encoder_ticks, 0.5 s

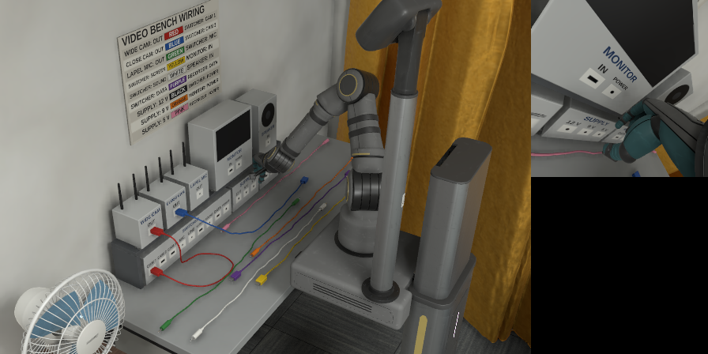R joints 60 34 49 131 43 -47 -43, 491 -156 133, 26 -20 -94, 75 -58 33, 18, tips 12 18 105, 13 61 105, 5 37 62. Torso joints 590. Base. Camera -454 1285 1174, 46 -72 -52, -84 -54 0
2726,2433,2602,3533,2541,1509,1555,18,12,18,105,13,61,105,5,37,62,590,0,0,2048

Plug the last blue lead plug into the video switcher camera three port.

2834,2503,2474,3378,2244,1749,1391,18,12,18,104,13,61,105,5,37,62,590,0,0,2048
